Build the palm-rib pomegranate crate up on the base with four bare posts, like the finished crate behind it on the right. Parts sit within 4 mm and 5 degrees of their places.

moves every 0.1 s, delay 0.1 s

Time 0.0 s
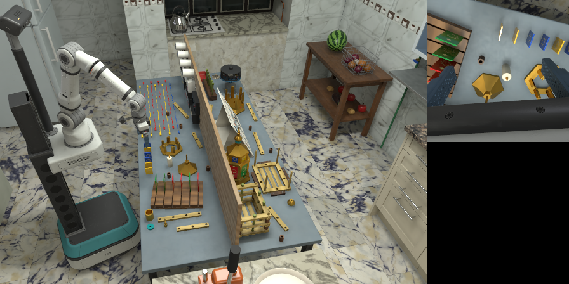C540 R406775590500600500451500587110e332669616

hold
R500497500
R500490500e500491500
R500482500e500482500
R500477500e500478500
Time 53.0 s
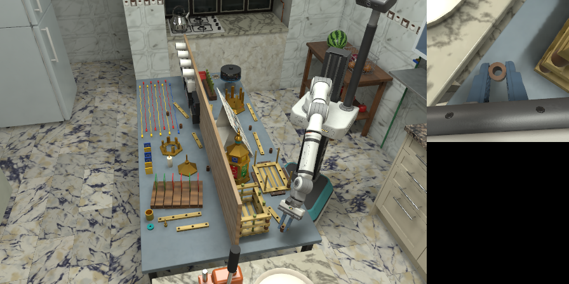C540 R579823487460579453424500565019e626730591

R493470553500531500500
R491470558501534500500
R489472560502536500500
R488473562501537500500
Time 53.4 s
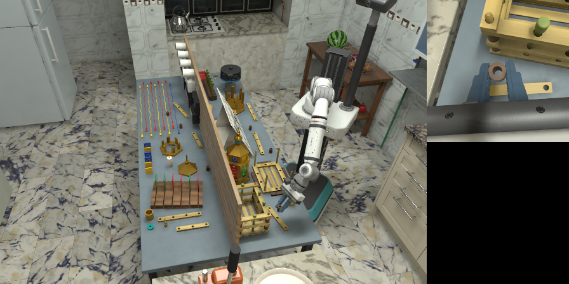C540 R576810509445579473457501590019e630710596

R488474563501537500500
R489475563501537500500
R490478561501536500500
R492483556501533500500
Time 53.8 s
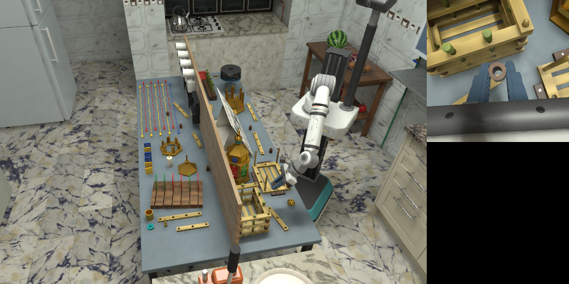C540 R571799535439579505510501600019e630698603

R494491548502529500500
R496502536501522500500
R497511524501515499500
R498514513501508499500
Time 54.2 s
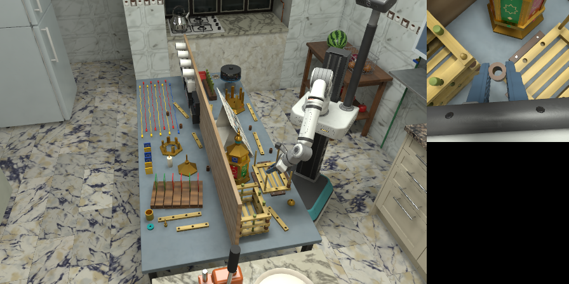C540 R568795555446579530549501587019e626694607

R499514506
R500509502500501500500
hold
hold
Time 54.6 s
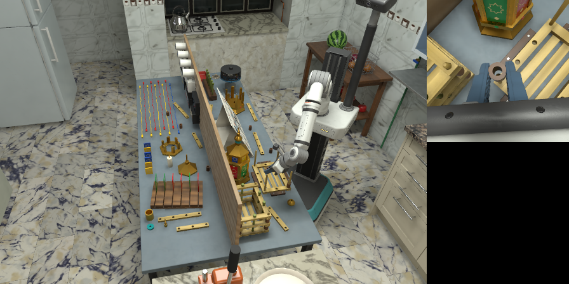C540 R567801559449579534555500583019e624697606

hold
R500502499
R500504499
R500505499
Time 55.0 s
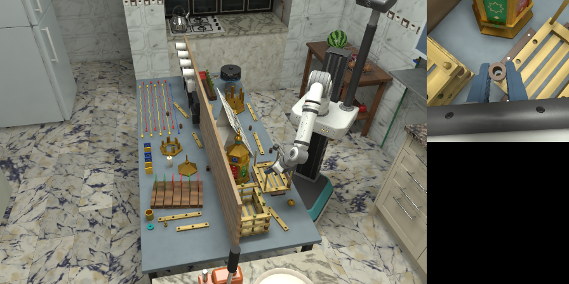C540 R567801559449579534555500583019e624697606

R501505499499500501500
R501506500
R500506501
R500505501
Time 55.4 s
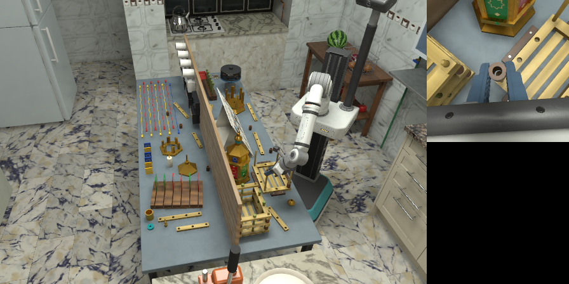C540 R568804558448579534555501583019e624698605

R500505500
R500504500
R500504500
hold
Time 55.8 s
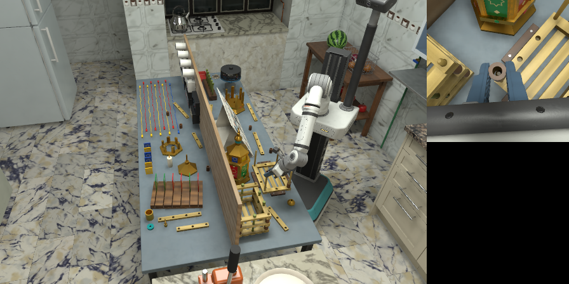C540 R567806558448579534556501583019e624700604

hold
hold
R500510500
R500520500
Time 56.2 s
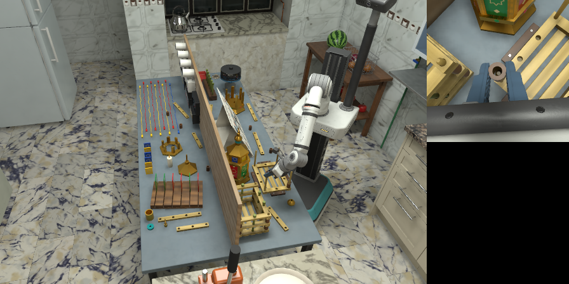C540 R567807558448579534556501583019e624700604

R500527500
R500529500
R500530501
R500531501
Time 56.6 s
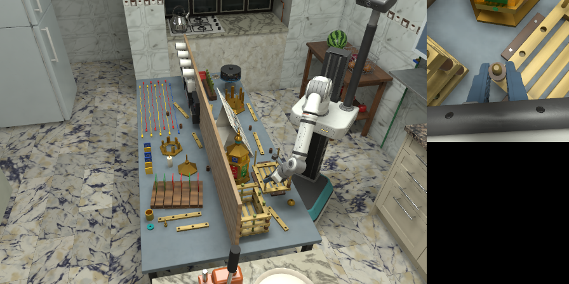C540 R567818558448579534556501583019e622707601

R500530501
R500528500
R501523500
R501517500
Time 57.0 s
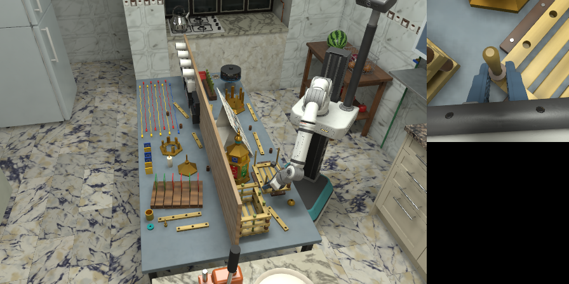C540 R567831558448579534556501583019e621716597

R500508501
R500502501
hold
hold
R500500500501500499516
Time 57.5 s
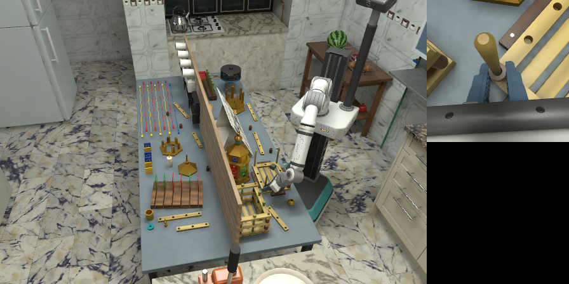C540 R567834558448579534555501583019e621719596

hold
R500501500500500500500
R500500501
hold
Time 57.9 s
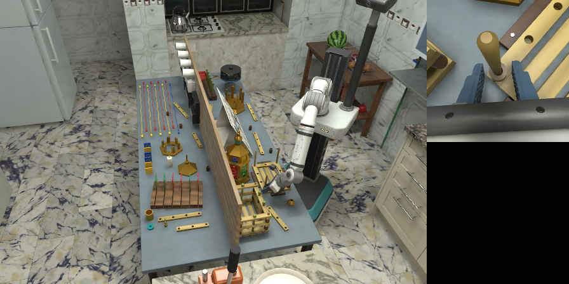C540 R567834558448579534555500583035e620720596

hold
R503494498
R509485494
R516476490500500500507
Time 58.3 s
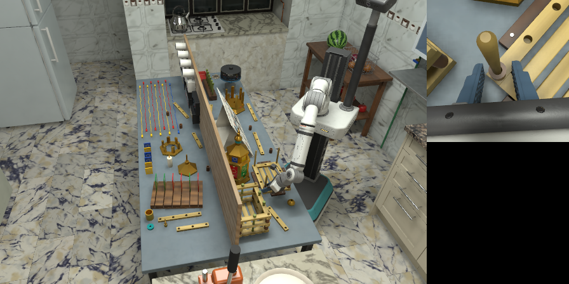C540 R569832557448579534555500583035e622718596

R521470488
R522467494500501499500
R521467506499502499500
R518470523498504498500
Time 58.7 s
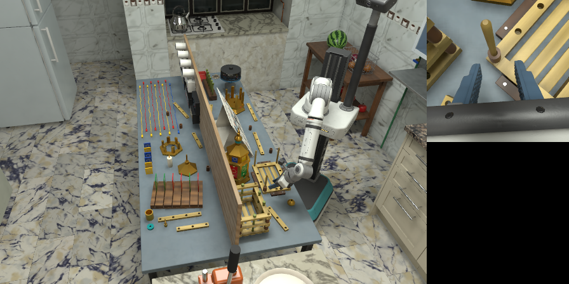C540 R577820555449579534556500583042e627711597

R513475540498507497500
R505481553499509497500
R497487562499511498500
R492491566499513498500
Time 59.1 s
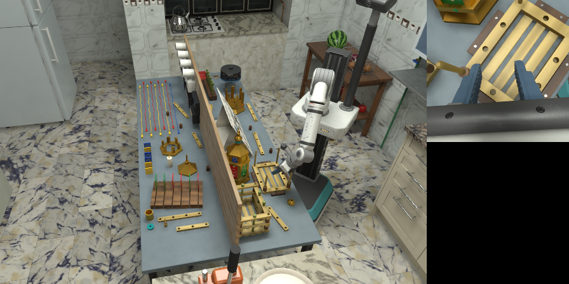C540 R581810573456582537564501577042e628694606

R489493567499513498500
R488495567498513498500
R488496567498514498500
R488498566499514499500
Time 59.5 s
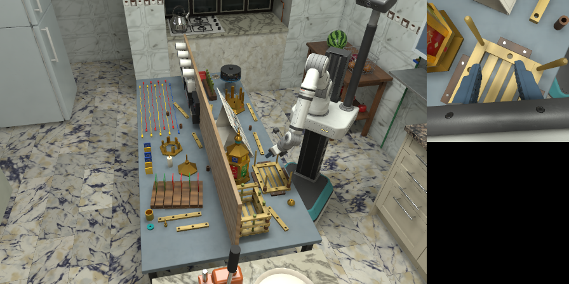C540 R575808606467584542579501561042e620680623

R488500566499514499500
R489502566499514499500
R490503567499514499500
R491504566499515499500
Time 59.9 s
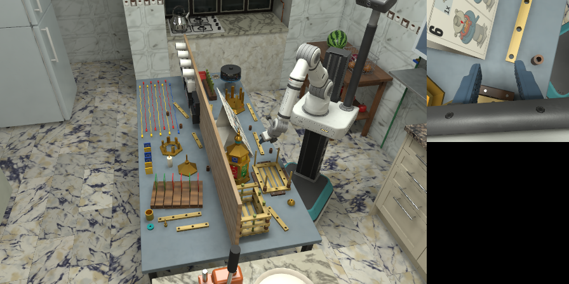C540 R571808631476586546589500545042e613676633

R491504565498515499500
R490504565498514499500
R490505566499514500500
R490506565499514500500
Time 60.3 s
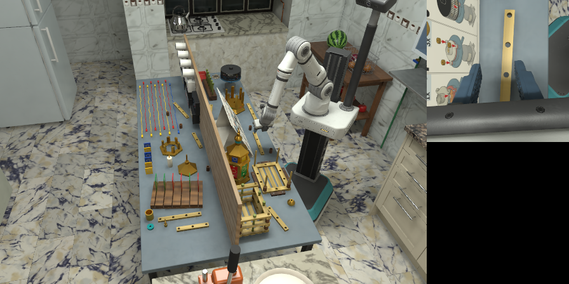C540 R567810659488587547597500525042e603673648

R490507565499514500500
R490510563498514500500
R490514559498513500500
R492519549499511500500
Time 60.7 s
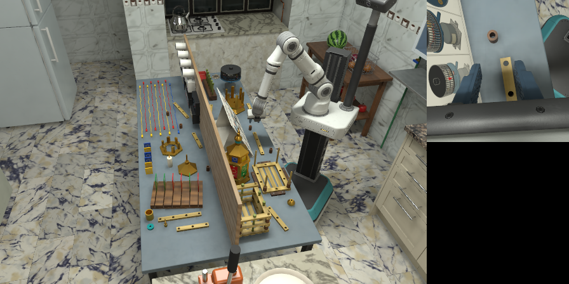C540 R562814687498589546600500504042e594674666

R494525534500508500500
R496526519500504500500
R497521508
R499513502
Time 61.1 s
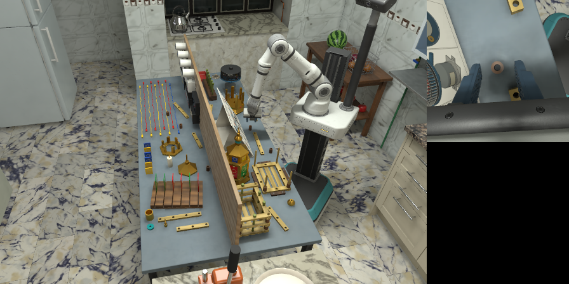C540 R560824700503589545600499494042e583682676

R500506499
hold
hold
hold
R500508502
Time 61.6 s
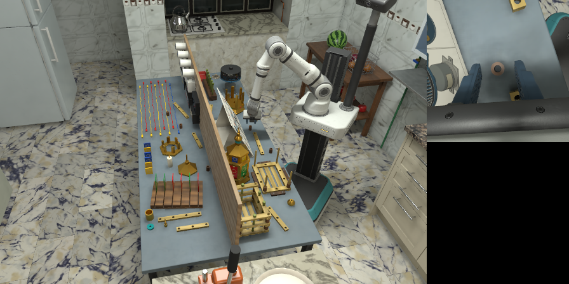C540 R560827700503589545600500494042e581685676

R499516503
R499522503
R500523501
R501519500
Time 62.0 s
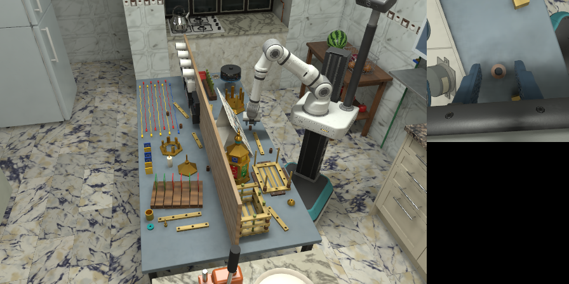C540 R559833701503589545600500494042e577690677

R500513500
R499506500
hold
hold
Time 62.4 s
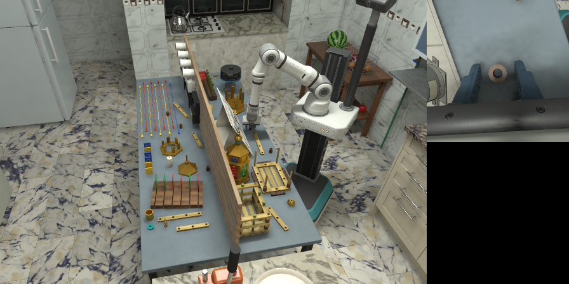C540 R560839701503589545600500494042e573696676

R500500500500500500470
hold
hold
hold
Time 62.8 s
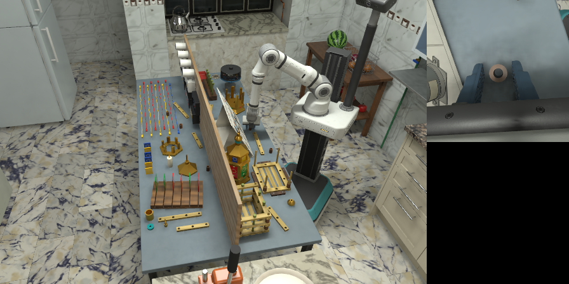C540 R559839701503589545600500494030e573696676

hold
hold
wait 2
R500489500
R500477499
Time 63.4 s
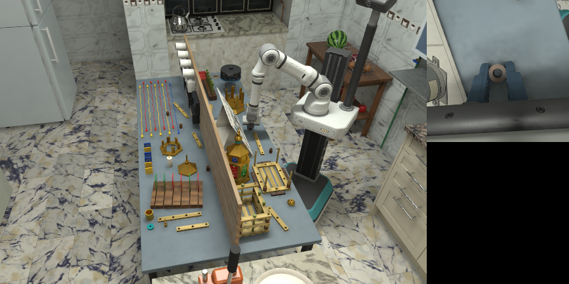C540 R559839701503589545600500494019e573696676

R500468493500497500500
R500464484500492500500
R499463469501485500500
R498465456500478500500
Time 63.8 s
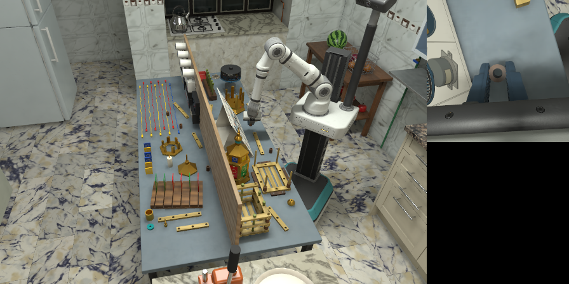C540 R559827697500589545600500500019e581685674

R497470447500474500500
R497474443500472500500
R497477441500471500500
R498477440499471500500
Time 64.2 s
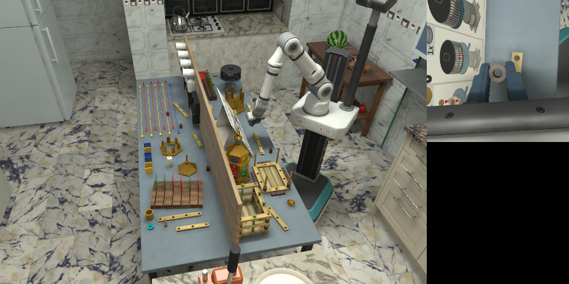C540 R559813676484589543593500536019e596674662

R498478440499471500500
R497479440499471500500
R497480438500471499500
R498480438500471499500
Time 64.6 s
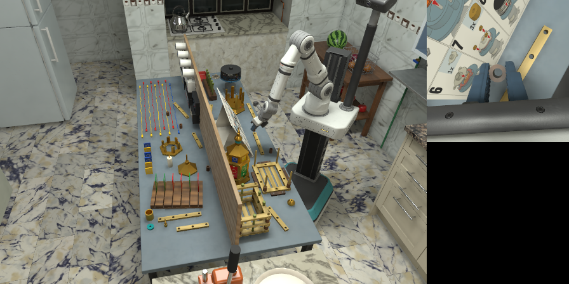C540 R558804650467589532570500572019e609668653

R498481438499472500500
R498483440499472500500
R499489445499474500500
R499496452499478500500
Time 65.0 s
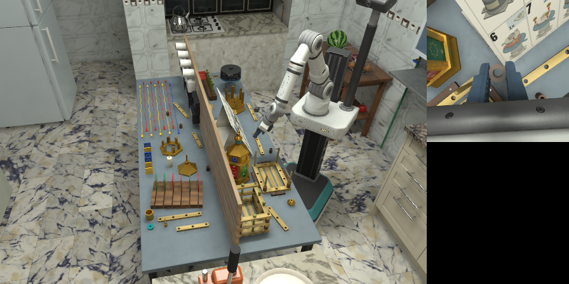C540 R558795623457589516534499594019e618665648

R500506465499484500500
R500514477499489500500
R500517488500494500500
R500514496
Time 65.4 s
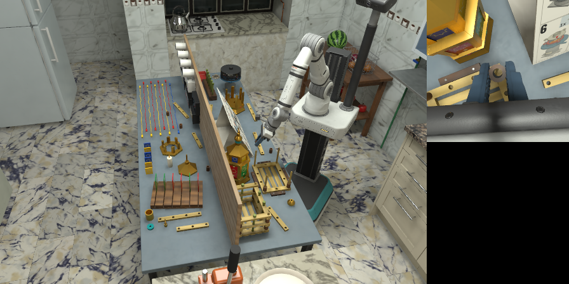C540 R558797607455589504509500600019e618668642

R500508500
R500503501
hold
hold
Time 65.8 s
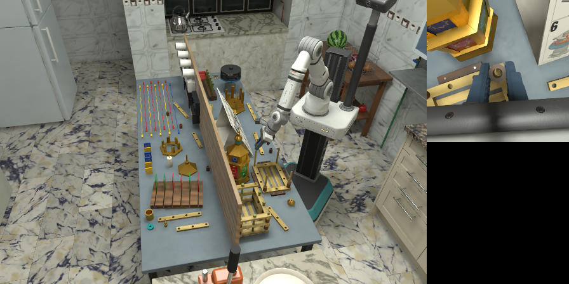C540 R558801606455589503507500600019e616670640

hold
R500502500
R499504500
R499506500
R500506501499500500500
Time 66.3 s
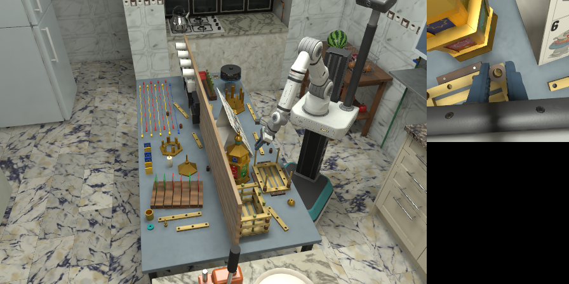C540 R558802606455589503507500600019e616671639

R500505501
R500505500
R500506500
R500506500
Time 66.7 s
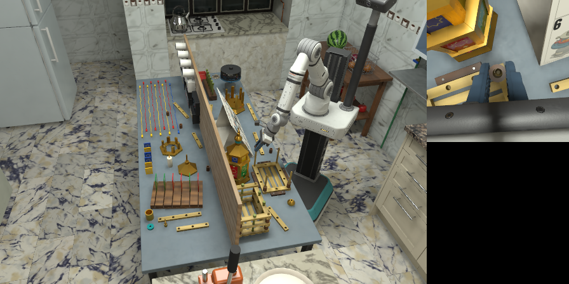C540 R558805606455589503507501600019e614672638

R500504500
R500502500
hold
hold
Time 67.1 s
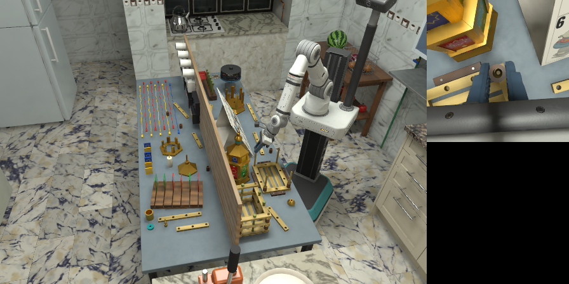C540 R558807606455589503507501600019e613673637

R500501500
R500510500
R500519500
R500526501
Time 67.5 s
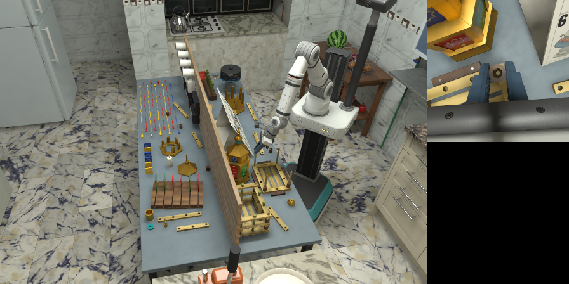C540 R558809606455589503507500600019e613674636

R501529501
R501530500
R500530500
R500530500
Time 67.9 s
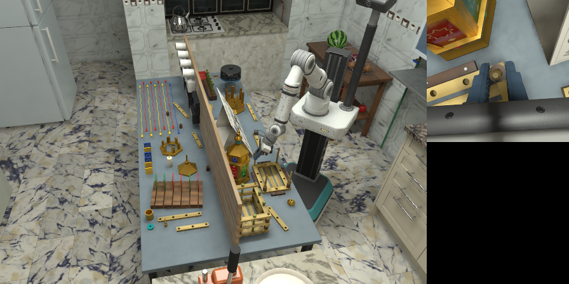C540 R558822606454589503507500600019e607682630

R500528501
R501523500
R501516500
R500508500
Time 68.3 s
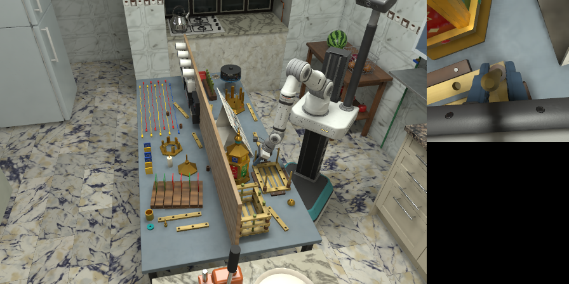C540 R558834606454589502507501600019e601693624

R500502501
hold
hold
R500500500501500500516
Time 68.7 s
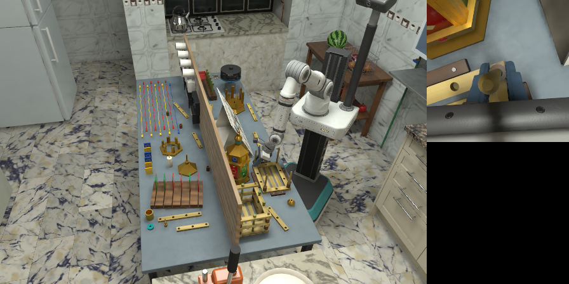C540 R558834606454589502507501600019e601693623

hold
hold
hold
hold
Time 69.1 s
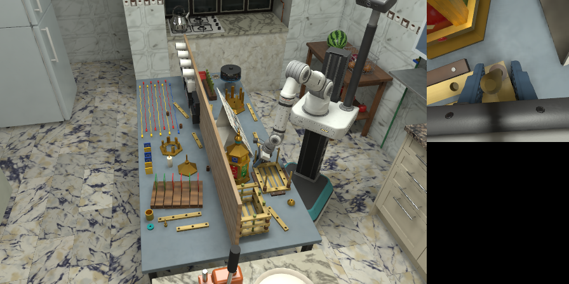C540 R558834606454589503507500600035e601693623

hold
R501498500
R505489500
R511479500499500500507
R516471500500501500500
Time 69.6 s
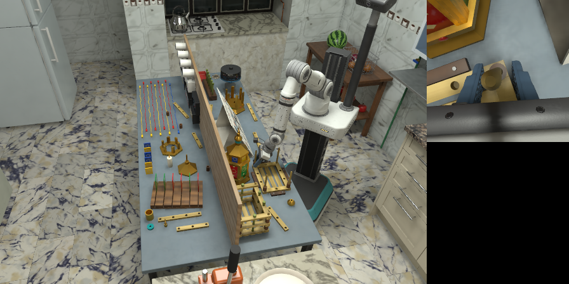C540 R559831606454589503507500600035e604689625

R517468500500504500500
R516473502500508499500
R514480506500513498500
R514486510500518498500
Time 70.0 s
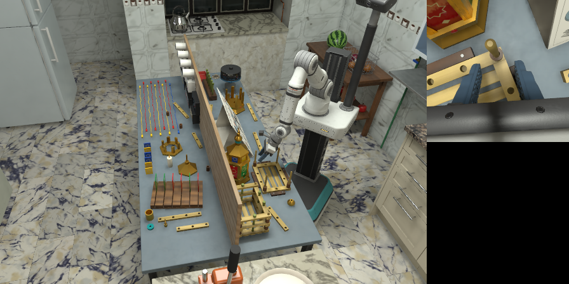C540 R565820606455589505513501599042e611681628

R514490514500521498500
R514492518500526499500
R514494523500530499500
R514496527500535499500
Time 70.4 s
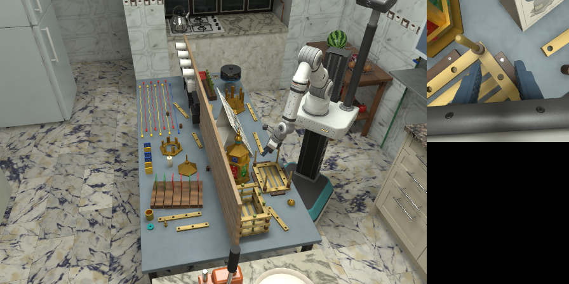C540 R571815612461590518543500590042e615677630

R515497530500538500500
R515499531501540500500
R514501532501540500500
R514504531501540500500
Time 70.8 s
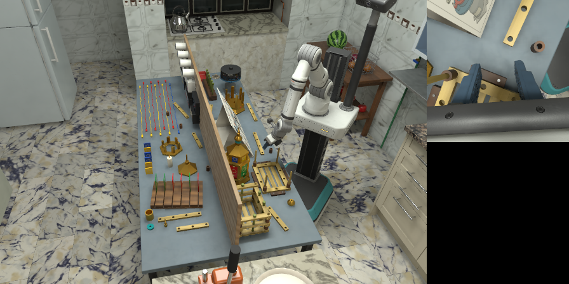C540 R578814625476591535584501555042e614676632

R514506529501538500500
R513509524502535500500
R512511520502531500500
R512516516502527499500
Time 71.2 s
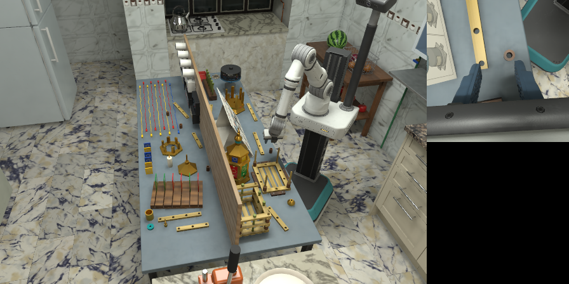C540 R583817637499590544600500501042e607678635

R510520513501522499500
R506520508501513500500
R503516503501505500500
R501509501500501500500
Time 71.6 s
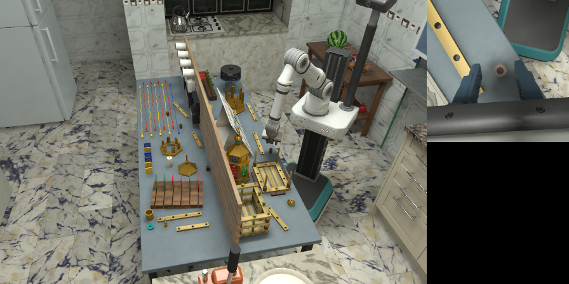C540 R587825642514589543595500469042e599684635

R500503500
hold
hold
R500508499
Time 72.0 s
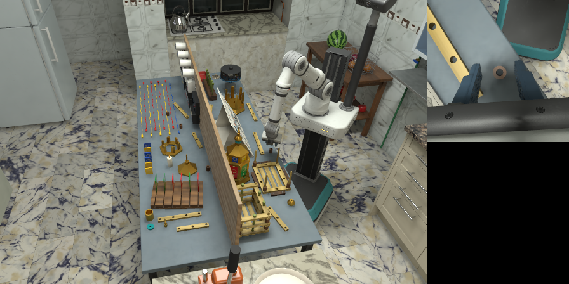C540 R588827643514589543595500468042e598686634

R500516499
R500522500
R501523500
R501519500
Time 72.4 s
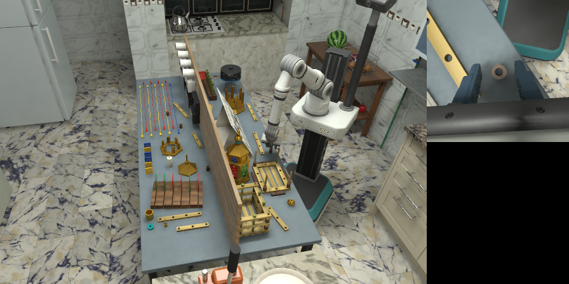C540 R587833642514589543595500468042e595691632

R500513500
R500506500
hold
hold
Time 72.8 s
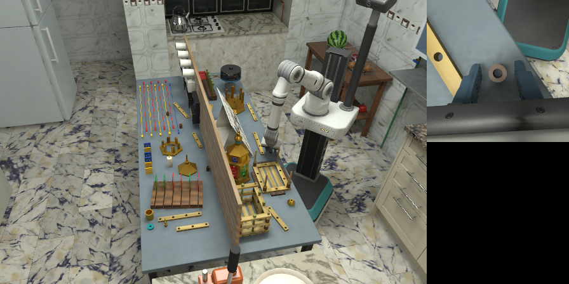C540 R588839642514589543595500468042e593696629

R500500500500500500470
hold
hold
hold
hold
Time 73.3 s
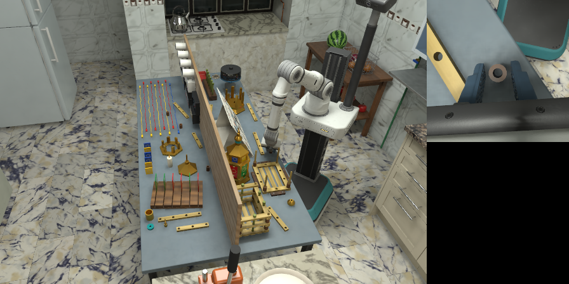C540 R588839642514589543595500468023e593696629

hold
hold
hold
R500499500500500500491
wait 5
R500489501
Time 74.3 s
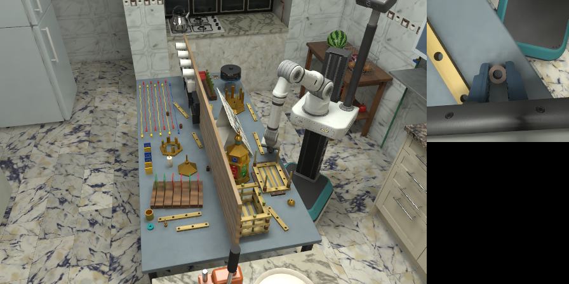C540 R588839642514589543595500468019e593696629

R500476500500499500500
R499461498499495500500
R497451493499490500500
R499449482499482500500
